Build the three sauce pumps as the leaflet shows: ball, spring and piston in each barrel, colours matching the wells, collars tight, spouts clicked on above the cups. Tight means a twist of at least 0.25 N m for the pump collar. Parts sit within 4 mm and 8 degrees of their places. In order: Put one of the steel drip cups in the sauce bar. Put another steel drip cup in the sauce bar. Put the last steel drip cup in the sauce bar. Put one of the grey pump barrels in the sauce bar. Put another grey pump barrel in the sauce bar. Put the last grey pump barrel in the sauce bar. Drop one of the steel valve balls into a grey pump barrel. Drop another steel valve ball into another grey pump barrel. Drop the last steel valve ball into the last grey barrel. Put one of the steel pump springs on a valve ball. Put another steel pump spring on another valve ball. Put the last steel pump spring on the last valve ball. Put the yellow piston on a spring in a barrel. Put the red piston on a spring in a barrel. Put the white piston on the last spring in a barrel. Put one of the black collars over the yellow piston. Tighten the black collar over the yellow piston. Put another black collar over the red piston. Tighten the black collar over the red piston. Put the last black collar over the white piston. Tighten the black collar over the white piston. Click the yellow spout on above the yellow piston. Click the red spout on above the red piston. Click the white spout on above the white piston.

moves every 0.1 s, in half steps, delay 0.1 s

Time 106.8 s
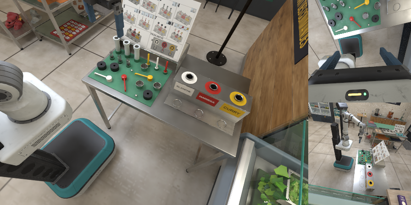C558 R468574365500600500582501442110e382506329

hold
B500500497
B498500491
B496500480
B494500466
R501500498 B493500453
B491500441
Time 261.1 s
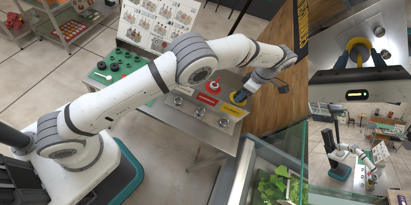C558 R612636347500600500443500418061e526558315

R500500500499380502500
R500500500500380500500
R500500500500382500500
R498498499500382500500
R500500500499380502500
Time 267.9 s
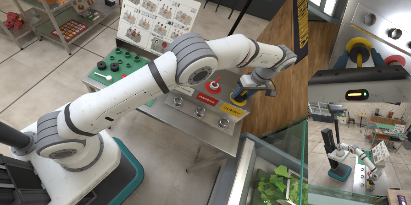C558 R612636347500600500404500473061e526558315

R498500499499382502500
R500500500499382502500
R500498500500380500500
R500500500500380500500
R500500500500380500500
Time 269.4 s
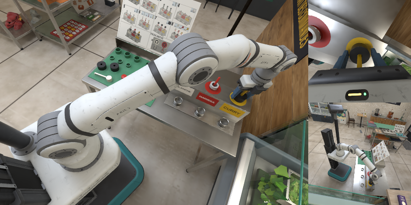C558 R612637347500600500598500521061e526558315

R500500500500464500460
R500500500500486500460
R500500500500498500460
R498500499500500500490
R498500499500502500490
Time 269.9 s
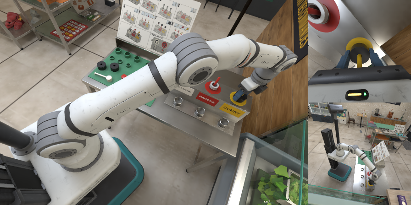C558 R612637347500600500590500543051e526558315

R498500499500506500490
R498500499500524500500
R498500499500550500500
R498500499500582500500
R498500499500604500500
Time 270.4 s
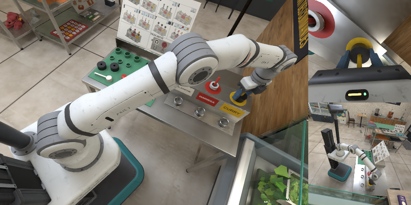C558 R612637347500600500599500512051e526558315

R498500499500614500500
R498500499500616500500
R498500499500616500500
R498500499500616500500
R498500499500616500500
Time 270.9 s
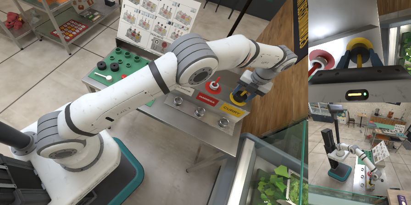C558 R612637347500600500565500424051e526558315

R498500499500616500500
R498500499501616498500
R498500499501616498500
R497500501500618500500
R497500501500618500500
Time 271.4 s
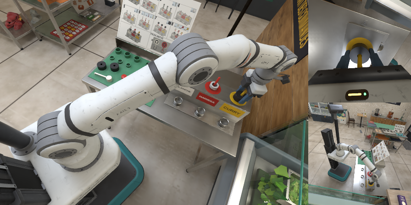C558 R612637347500600500470500404051e526558315

R497500501500616500500
R497500501500616500500
R497500501500616500500
R497500501500612500500
R497500501500592500500
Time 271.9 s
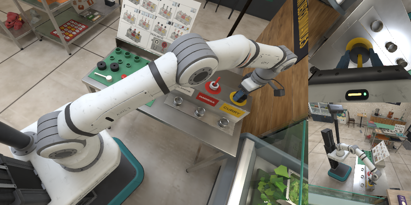C558 R612637347500600500404500473051e526558315

R499500502500572500500
R499500502500562500500
R499500502500558500500
R499500502501554498500
R499498502501548498500
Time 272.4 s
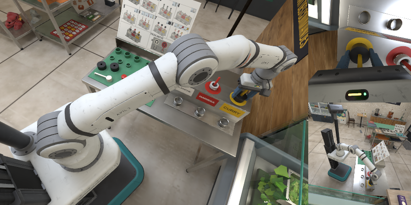C558 R612637347500600500404500528051e526558315

R499498502501540498500
R499498502500532500500
R499498502500524500500
R499498502500518500500
R499498502501512498500
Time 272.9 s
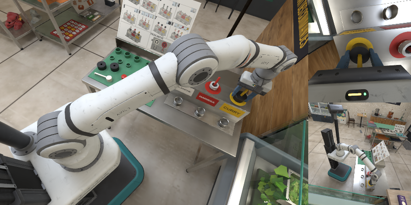C558 R612637347499600500414500550051e526558315

hold
hold
R500498500500500500500
hold
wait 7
R500500500500500500513
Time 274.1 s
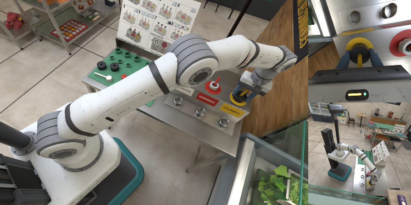C558 R612637347499600500415499552050e527559315

hold
hold
hold
R498492499
R498472499500502500500
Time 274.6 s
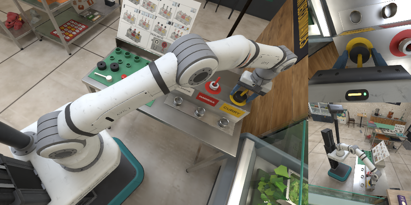C558 R612637347499600500415499552063e526558315

R496446500
R490422504
R474412511500498500500
R452414521501492498500
R425428529500480500503
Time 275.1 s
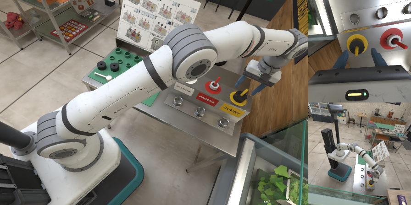C558 R607619349500600500414500551063e521549315

R401446541500460500500
R385466547499438502500
R380484550499416502500
R382496550499402502500
R384506549500396500500
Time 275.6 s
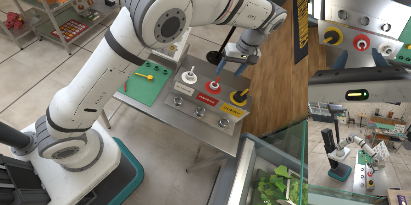C558 R580611360500600500400500496066e500530316

R385510547500394500500
R386516546499392502500
R388520546499392502500
R387524548499392502500
R387524548499392502500
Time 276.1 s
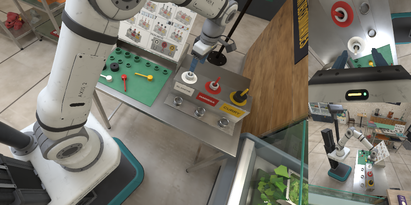C558 R551615372501600500444500417066e483520317

R388528546499392502500
R388532546499392502500
R387532548501394503500
R387532548501394503500
R388534546499392502500
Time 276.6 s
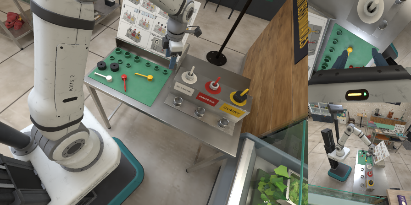C558 R522623383500600500533500406066e472517320

R386536546500392500500
R385538547500392500500
R387540548499394502500
R387542548499392502500
R387544548499394502500
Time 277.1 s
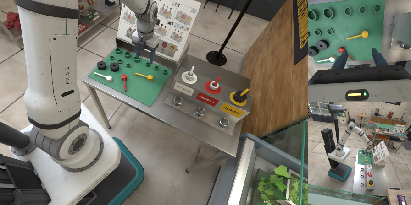C558 R493633395500600499596499471066e463518327

R387544548502398501500
R387548548501408503500
R387556548499424502500
R392562546500444500500
R408566540502466501500
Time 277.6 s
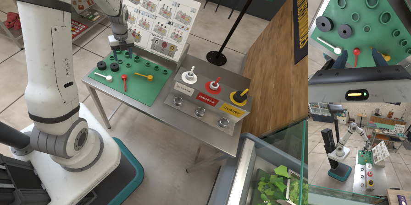C558 R465646406501600499590500543066e453523340

R429564531501482503500
R457554519
R478540510
R495520502
hold
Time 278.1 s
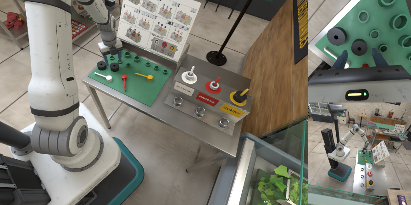C558 R454658411500600500586500550066e449529349

hold
hold
hold
R499510497
R499522497
R499536497
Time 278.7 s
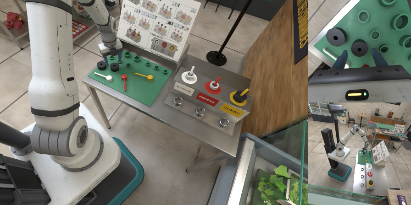C558 R454660410500600500587501550066e450530350

R500540500
R500536500
R500526500501500498460
R500514500501500498460
R500504500500500500460
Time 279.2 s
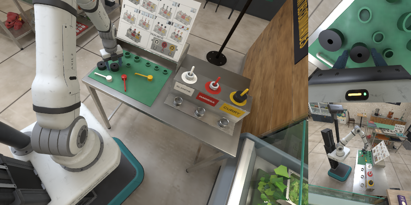C558 R454668410500600500587500550055e450534354

R500498500502500501460
R500500500500500500490
R500500500500500500490
R500496500500500500490
R500476500
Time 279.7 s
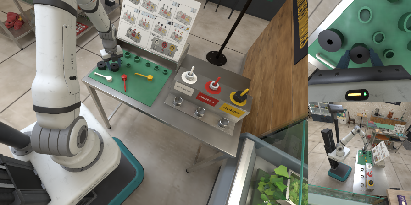C558 R454668410500600500587500550051e450534354

R503454499
R516436494
R535428484500498500500
R563424474500494500500
R586422464498488499500
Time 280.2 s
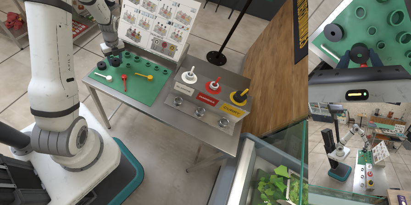C558 R461653408500600501586500552051e452526344

R602428458498480499500
R609434457498472499500
R612440456498464499500
R614444456498460499500
R614448454500460500500
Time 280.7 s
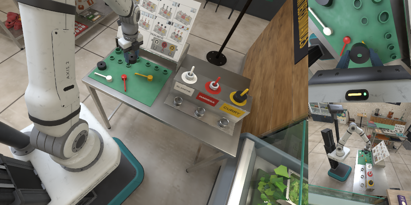C558 R488636398499600500570500571051e461518330

R617450453501460498500
R617452453499460497500
R617452453499458497500
R618454456498458499500
R619456454498458499500
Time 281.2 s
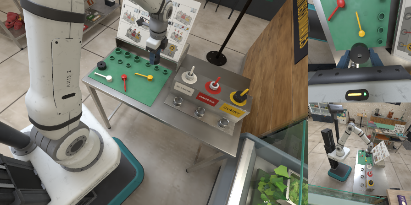C558 R517624386500600500541500591051e470517321

R619458454498458499500
R619458454501458498500
R620460452501458498500
R620462452498458499500
R620466452498458499500
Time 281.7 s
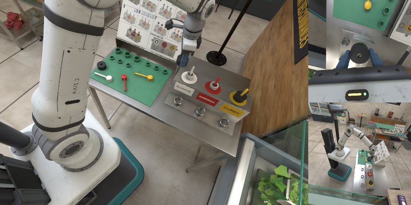C558 R547614375500600500505500600051e482520318

R621470453500460500500
R621478453500464500500
R619486454500470500500
R601502460499480497500
R580516468499490497500
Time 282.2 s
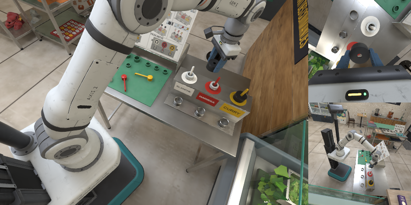C558 R577609364499600500477500597051e498529317

R549526481
R525530491
R508520497
R501508498
hold
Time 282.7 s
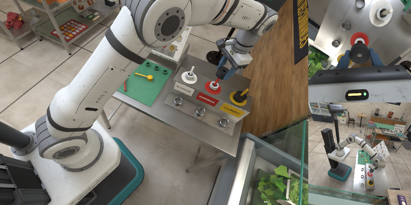C558 R584615361500600500475500597051e504533318

hold
R500510500
R500522500
R500538500
R500544500
R500546500
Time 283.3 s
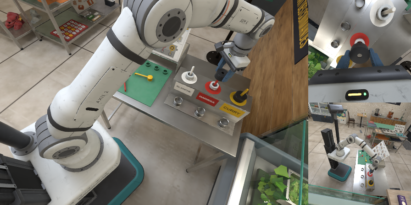C558 R584620361500600500475500597051e505535318

R500544500
R500542500
R500538500
R500532500
R500526500
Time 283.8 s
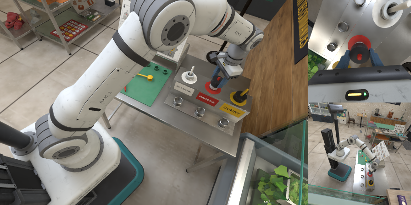C558 R584631361500600500475500597051e508537320

R500522500
R500520500
R500512500
hold
R499502502502500501500
